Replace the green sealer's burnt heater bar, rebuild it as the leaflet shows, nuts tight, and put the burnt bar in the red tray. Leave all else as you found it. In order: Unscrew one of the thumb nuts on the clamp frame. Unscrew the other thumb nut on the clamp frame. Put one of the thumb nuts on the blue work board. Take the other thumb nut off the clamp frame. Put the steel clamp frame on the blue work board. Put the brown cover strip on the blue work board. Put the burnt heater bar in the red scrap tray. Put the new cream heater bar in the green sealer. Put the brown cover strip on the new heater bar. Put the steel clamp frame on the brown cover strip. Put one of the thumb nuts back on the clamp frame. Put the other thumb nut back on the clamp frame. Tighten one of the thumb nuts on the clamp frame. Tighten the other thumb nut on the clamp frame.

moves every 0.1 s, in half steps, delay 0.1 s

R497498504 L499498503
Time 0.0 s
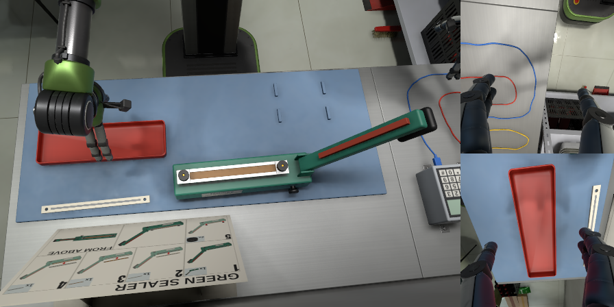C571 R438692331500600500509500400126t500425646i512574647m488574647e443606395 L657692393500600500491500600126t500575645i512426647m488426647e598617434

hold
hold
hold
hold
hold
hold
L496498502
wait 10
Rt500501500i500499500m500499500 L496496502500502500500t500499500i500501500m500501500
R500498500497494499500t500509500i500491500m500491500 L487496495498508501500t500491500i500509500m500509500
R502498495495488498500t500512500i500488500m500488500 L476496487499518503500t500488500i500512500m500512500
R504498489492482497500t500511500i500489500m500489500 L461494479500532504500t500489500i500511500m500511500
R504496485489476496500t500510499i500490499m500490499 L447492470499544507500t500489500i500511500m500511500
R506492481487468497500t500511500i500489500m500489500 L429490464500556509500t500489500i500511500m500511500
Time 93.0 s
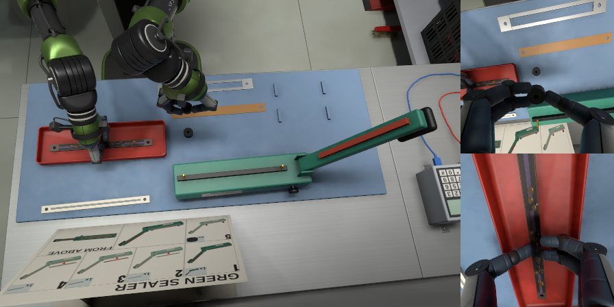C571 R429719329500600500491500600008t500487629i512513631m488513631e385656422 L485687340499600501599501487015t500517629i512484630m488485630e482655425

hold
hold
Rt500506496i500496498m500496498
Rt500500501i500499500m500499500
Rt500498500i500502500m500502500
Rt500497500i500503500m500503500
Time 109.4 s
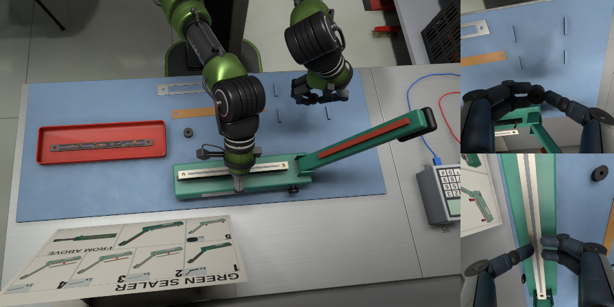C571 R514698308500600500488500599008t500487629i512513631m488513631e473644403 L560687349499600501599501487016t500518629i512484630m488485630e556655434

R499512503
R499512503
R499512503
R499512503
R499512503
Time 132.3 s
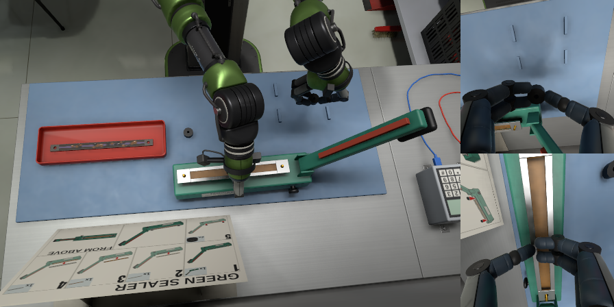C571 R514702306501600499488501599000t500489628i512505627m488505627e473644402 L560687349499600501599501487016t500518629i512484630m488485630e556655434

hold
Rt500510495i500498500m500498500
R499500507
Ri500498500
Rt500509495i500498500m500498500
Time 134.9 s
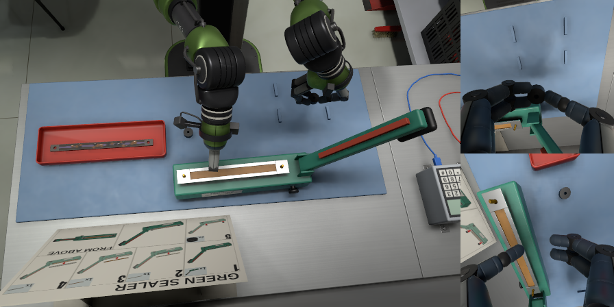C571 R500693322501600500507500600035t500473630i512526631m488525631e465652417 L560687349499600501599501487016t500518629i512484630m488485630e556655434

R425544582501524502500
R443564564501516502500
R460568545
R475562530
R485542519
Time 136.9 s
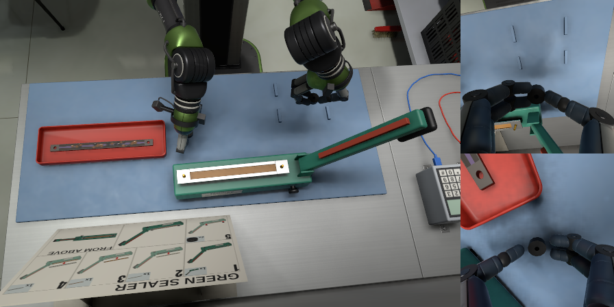C571 R485720339500600500523500597035t500473630i512526631m488525631e455657436 L560687349499600501599501487016t500518629i512484630m488485630e556655433

hold
hold
Rt500504500i500496500m500496500 Lt500491495
Rt500505500i500495500m500495500 Li500509496m500506498
Rt500505500i500495500m500495500 Lm500506497
Rt500505500i500495500m500495500 Li500509495
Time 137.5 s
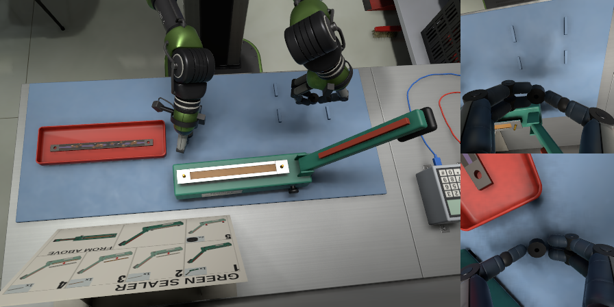C571 R485720339500600500523500597030t500476629i512523631m488523631e455657436 L560687349499600501599501487016t500517629i512484630m488485630e556655433

Rt500505500i500495500m500495500
Rt500505500i500495500m500495500
Rt500505500i500495500m500495500
Rt500502499i500499499m500499499
Rt500506496i500496497m500496497
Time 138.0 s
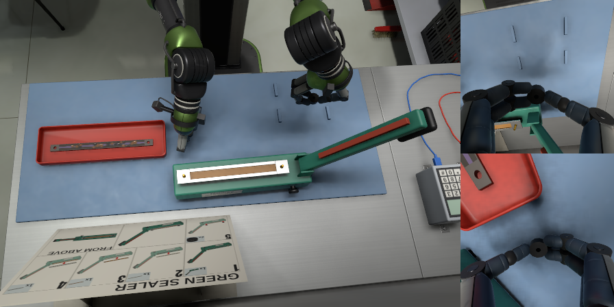C571 R485720339500600500523500597018t500482630i512517631m488517631e455657436 L560687349499600501599501487015t500517629i512484629m488485630e556655433

Rt500510493i500493496m500493496
R501496502t500511493i500492496m500492496 L497498499
R501482502i500492496m500491496 L487498487500498500500
R501460502t500509495i500491496 L473500469
R499432503t500509496 L453500445500494500500
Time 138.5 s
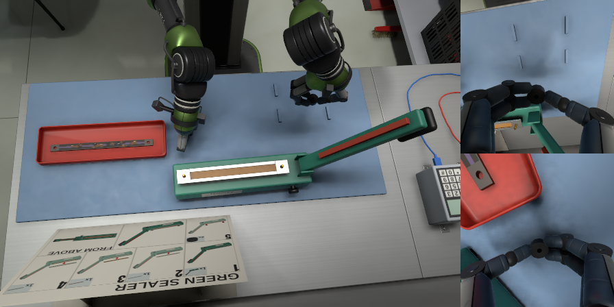C571 R485719339500600500523500597016t500484628i512517630m488517630e455657436 L559687348499600501599501487015t500517629i512484629m488485630e556654433

R500408500 L436500425500492500500
R500386496500498500500 L424500406500486500500
R500376487500496500500 L422500396498480501500
R498386461502488499500 L441500404497468499500
R498406429502480499500 L464502418497460499500
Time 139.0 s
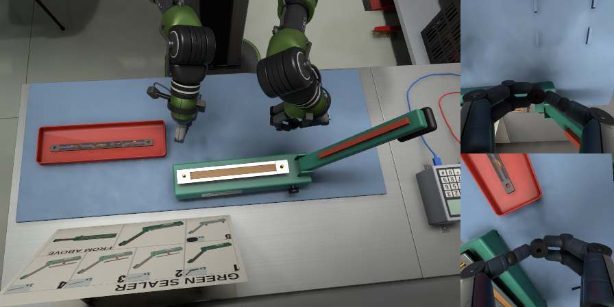C571 R485701338500600500522500598016t500483628i512516630m488516630e456657435 L548687333500600501600501494015t500517629i512484629m488485630e550647416

R499438398500474500500 L484502432498454501500
R499464380500468500500 L497502439498452501500
R499484377500468500500 L500502446498452501500
R499490385500470500500 L501502453500456500500
R499494407498476501500 L501502462500464500500
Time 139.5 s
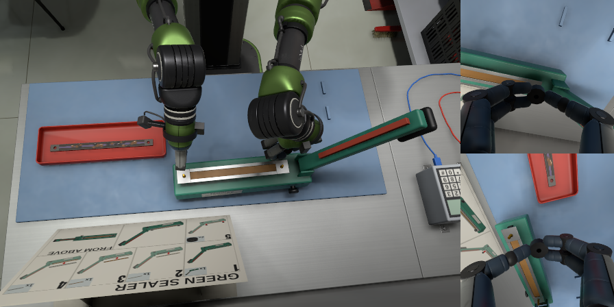C571 R485689319500600501504499600016t500483628i512516630m488516630e460653417 L543688318500600500597500525015t500517629i512484629m488485630e546635398

R498496432497482499500 L500500473500474500500
R498498461 L500498487498484501500
R500496482497494499500
hold
hold
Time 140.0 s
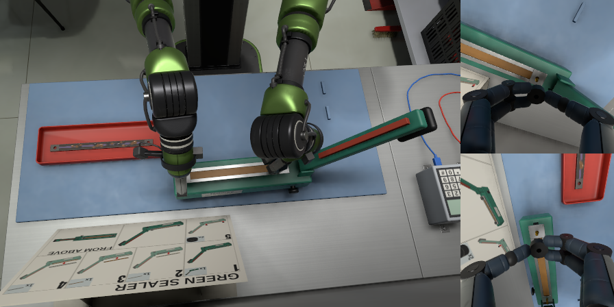C571 R484689305500600500492500600016t500483628i512516630m488516630e462648405 L543689312500600500591500542015t500517629i512484629m488485630e546626389

L501498502500500500500
hold
L501498502
hold
hold
hold
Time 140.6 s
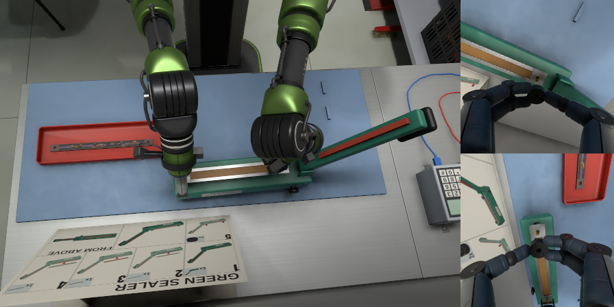C571 R484689304500600500492500600016t500483628i512516630m488516630e462647405 L543689312500600500591500542015t500517629i512484629m488485630e546626389

hold
L502498504
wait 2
L502498504
R501502502 L502502504
R501508502 L502506504
R501512502 L502512504
R501514502 L499512503
R499514503t500508496 L499514503
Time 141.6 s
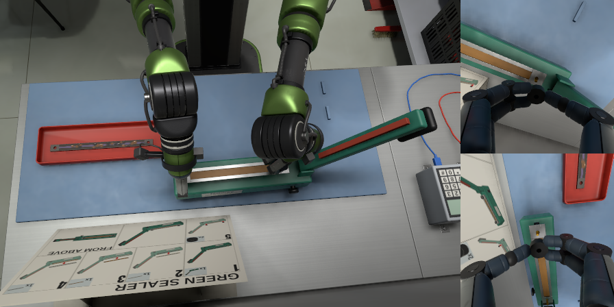C571 R485690304500600500492500600016t500483628i512516630m488516630e462648405 L543690312500600500591500542015t500517629i512484629m488485630e546626389

R499514503 L499514503
R499514503 L502514504
R500514500 L502512504
R501514502 L502512504
R501512502 L502512504
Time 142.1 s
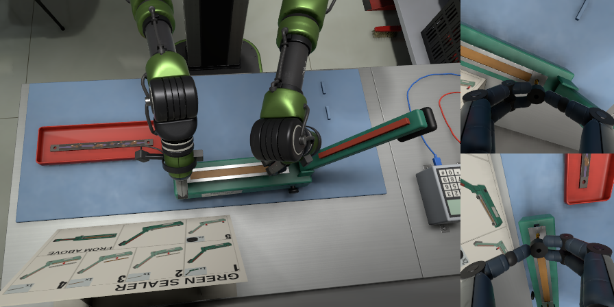C571 R484693304500600500492500600016t500483628i512516630m488516630e461648405 L543693312500600500591500542015t500517629i512484629m488485630e546626389

R501512502 L501514502
R501512502 L500514504
R499514503 L500514504
R499514503 L500512504
R499514503 L501512502
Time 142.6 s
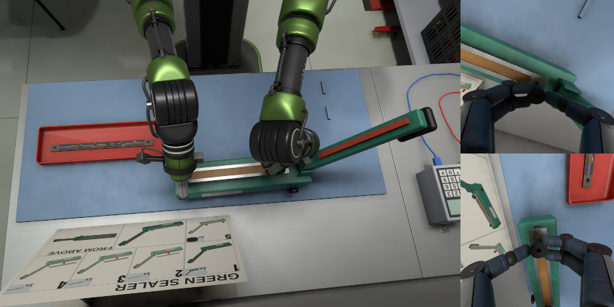C571 R484696304500600500492500600016t500483628i512516630m488516630e461648406 L543696312500600500591500542015t500517629i512484629m488485630e545625388

R501514502 L501512502502500499500
R501514502 L501512502
R501512502 L500512504
R501512502 L500514504
R499512503 L500514504
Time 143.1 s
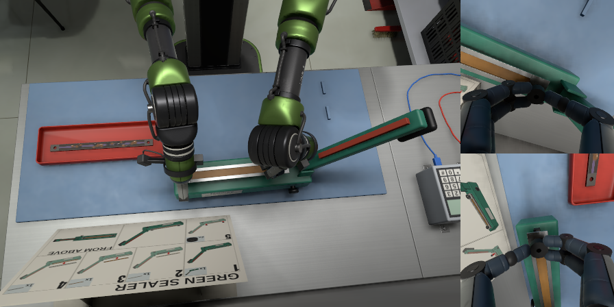C571 R484699304500600500492500600016t500483628i512516630m488516630e461648406 L543699312500600501591500542015t500517629i512484629m488485630e545623387

hold
R499504503
hold
hold
R501500502500512500500 L502498504500512500500
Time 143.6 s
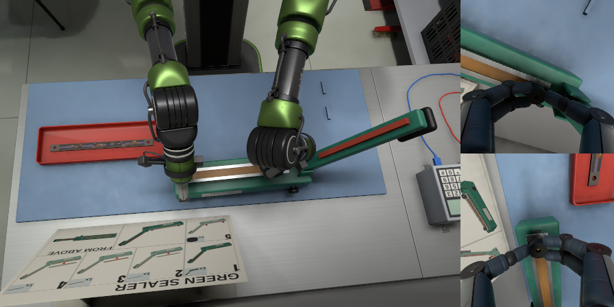C571 R484701304500600500492500600016t500483629i512516630m488516630e461648406 L543701312500600501591500542015t500517629i512484629m488485630e545622386

R501500502500528500500 L502498504500526500500
R499500503500552500500 L502500504500550500500
R499500503500572500500 L502500504500572500500
R499500503500586500500 L502500504498586501500
R499500503498592501500 L502498504500594500500
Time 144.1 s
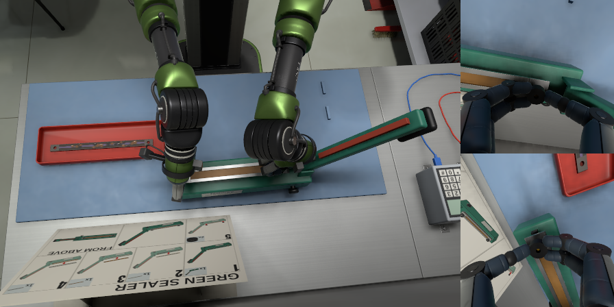C571 R484701304501600501521499598016t500483629i512516630m488516630e463647405 L543701311500600501599500515015t500517629i512484629m488485629e545627390

R499500503499594503500 L502500504500596500500
R499500503499596503500 L502500504499596498500
R499500503499596503500 L502500504497596499500
R499500503498596501500 L502500504497596499500
R500500504500596500500 L502500504498596501500
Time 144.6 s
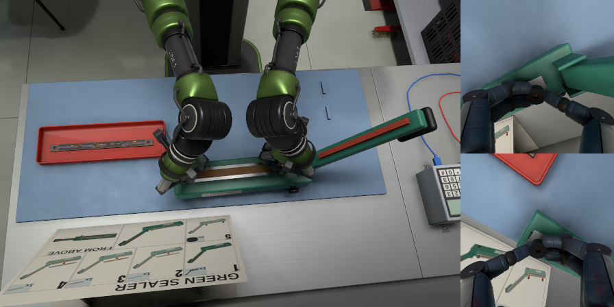C571 R484701304500600500577500564016t500483629i512515630m488516630e468643398 L543701311500600501587500451015t500517629i512484629m488485630e547639403

R500500504501596502500 L501500502500596500500
R500500504501596502500 L502500504500596500500
R500500504501596502500 L502500504498596501500
R500500504500596500500 L502500504498596501500
R500500504500590500500 L502500504498592501500
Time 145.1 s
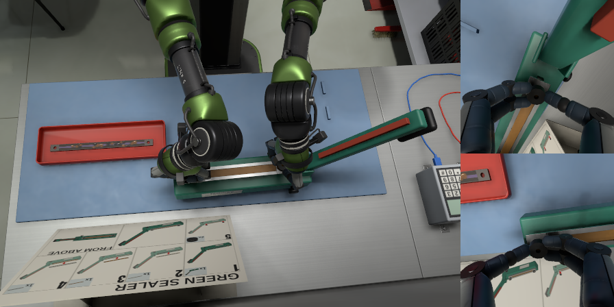C571 R484701304500600499600500502016t500483629i512515629m488515629e472633387 L543701311500600501537501407015t500517629i512484629m488485629e551645412

R500498504502566499500 L501500502498566501500
L503500501498538501500
hold
R500500504
hold
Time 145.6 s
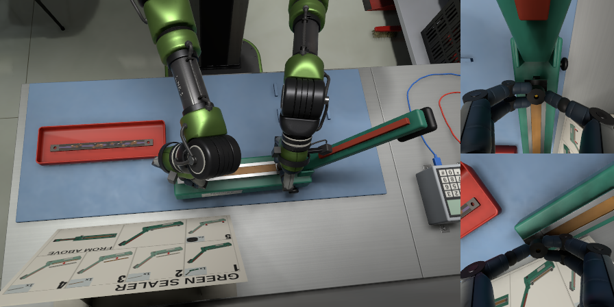C571 R484701305500600500594500467016t500483629i512515629m488515629e474625379 L543701311501600500502500400015t500517629i512484629m488485629e554647415

hold
R502496504t500505498i500496499m500496499 L504496504t500496498i500504498m500504498
R504494503500496500500t500499500i500499500m500499500 L504494504500496500500t500501500i500501500m500501500
R504494503500490500500t500498500i500501500m500501500 L504494504500490500500t500501500i500499500m500499500
R502496504500480500500t500498500i500503500m500503500 L503494505500480500500t500502500i500497500m500497500
R502496504500446500500t500497500i500504500m500504500 L503496505500446500500t500503500i500496500m500496500
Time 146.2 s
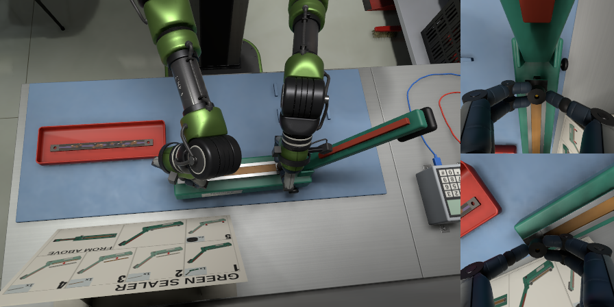C571 R484701304500600500595500470019t500480629i512516630m488516630e474625379 L543701312501600500505500400019t500520629i512483630m488484630e554647415

R502498504500408500500t500496500i500506500m500506500 L502496504500408500500t500504500i500495500m500494500
R502498504498382501500t500496500 L499498503500380500500t500504499i500496500m500494500
R499498503498368501500t500497499 L498496501497368499500t500503500i500497501
R497498504498364501500t500498500 L499496498496364497500t500501500m500498500
R497498504498364501500t500501500 L499496498498364496500
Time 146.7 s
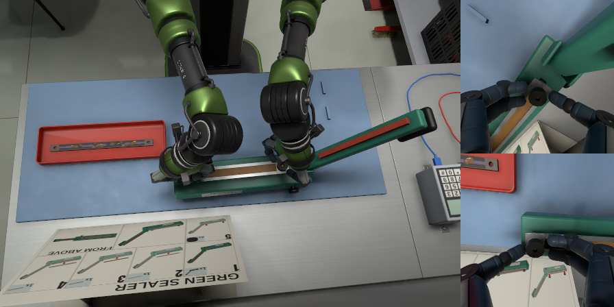C571 R485701304501600501593499537031t500475629i512523630m488523630e472636390 L543701312499600501567502426030t500525629i512478630m488477630e551645411

R497498504498364501500 L501496497499362498500i500499500
R496496502497364499500t500501500 L500496500501362497500
R496496502497362499500 L501496502501362497500
R496496502496370500500 L502496504501370497500
R497496499496406500500 L504494503501406497500
